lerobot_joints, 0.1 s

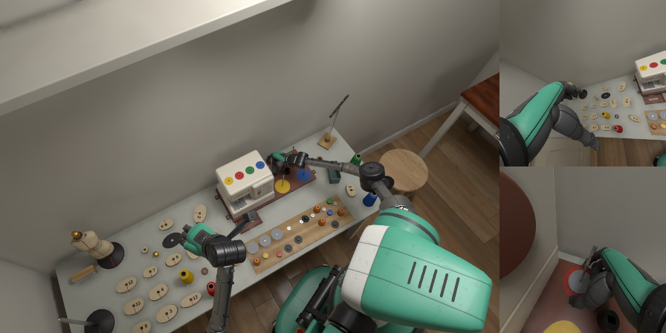R joints 56 46 -74 57 59 -22 57, 642 -349 33, 19 37 -91, 90 -45 1, 45, tips 15 5 124, 15 86 125, 6 44 68, -10 42 59, -22 40 54. L joints 110 43 -50 94 75 -115 43, 463 206 617, 0 0 -100, -100 0 0, 96, tips 15 12 123, 21 -106 124, 4 -106 125, -13 -107 122, -28 -104 102. Torso joints 298. Base. Camera 195 312 1507, 32 -36 -88, -79 -62 -4
{"right_j1.pos": 55.6, "right_j2.pos": 46.2, "right_j3.pos": -74.1, "right_j4.pos": 57.0, "right_j5.pos": 59.0, "right_j6.pos": -22.3, "right_j7.pos": 57.2, "right_grip.pos": 47, "right_thumb_x.pos": 15.5, "right_thumb_y.pos": 5.1, "right_thumb_z.pos": 124.0, "right_index_x.pos": 15.0, "right_index_y.pos": 85.7, "right_index_z.pos": 125.4, "right_middle_x.pos": 6.3, "right_middle_y.pos": 43.8, "right_middle_z.pos": 68.1, "right_ring_x.pos": -9.8, "right_ring_y.pos": 41.5, "right_ring_z.pos": 59.4, "right_little_x.pos": -21.5, "right_little_y.pos": 39.9, "right_little_z.pos": 53.8, "left_j1.pos": 110.2, "left_j2.pos": 42.7, "left_j3.pos": -50.3, "left_j4.pos": 93.9, "left_j5.pos": 75.1, "left_j6.pos": -115.3, "left_j7.pos": 42.6, "left_grip.pos": 100, "left_thumb_x.pos": 15.0, "left_thumb_y.pos": 12.0, "left_thumb_z.pos": 123.1, "left_index_x.pos": 21.1, "left_index_y.pos": -105.7, "left_index_z.pos": 124.2, "left_middle_x.pos": 4.0, "left_middle_y.pos": -106.2, "left_middle_z.pos": 125.3, "left_ring_x.pos": -12.5, "left_ring_y.pos": -106.9, "left_ring_z.pos": 121.5, "left_little_x.pos": -28.1, "left_little_y.pos": -104.4, "left_little_z.pos": 102.2, "t1.pos": 298.4, "forward.pos": 0.0, "left.pos": 0.0, "turn_left.pos": 0.0}

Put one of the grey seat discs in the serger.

{"right_j1.pos": 55.6, "right_j2.pos": 46.6, "right_j3.pos": -74.0, "right_j4.pos": 57.6, "right_j5.pos": 58.8, "right_j6.pos": -22.5, "right_j7.pos": 57.4, "right_grip.pos": 50, "right_thumb_x.pos": 14.5, "right_thumb_y.pos": 1.5, "right_thumb_z.pos": 124.1, "right_index_x.pos": 15.2, "right_index_y.pos": 86.5, "right_index_z.pos": 125.3, "right_middle_x.pos": 6.3, "right_middle_y.pos": 43.8, "right_middle_z.pos": 73.5, "right_ring_x.pos": -9.8, "right_ring_y.pos": 39.6, "right_ring_z.pos": 63.6, "right_little_x.pos": -21.4, "right_little_y.pos": 39.9, "right_little_z.pos": 55.3, "left_j1.pos": 110.2, "left_j2.pos": 42.7, "left_j3.pos": -50.3, "left_j4.pos": 94.0, "left_j5.pos": 75.1, "left_j6.pos": -115.3, "left_j7.pos": 42.6, "left_grip.pos": 100, "left_thumb_x.pos": 15.0, "left_thumb_y.pos": 12.0, "left_thumb_z.pos": 123.1, "left_index_x.pos": 21.1, "left_index_y.pos": -105.7, "left_index_z.pos": 124.2, "left_middle_x.pos": 4.0, "left_middle_y.pos": -106.2, "left_middle_z.pos": 125.3, "left_ring_x.pos": -12.5, "left_ring_y.pos": -106.9, "left_ring_z.pos": 121.5, "left_little_x.pos": -28.1, "left_little_y.pos": -104.4, "left_little_z.pos": 102.2, "t1.pos": 298.4, "forward.pos": -0.1, "left.pos": -0.2, "turn_left.pos": 0.0}
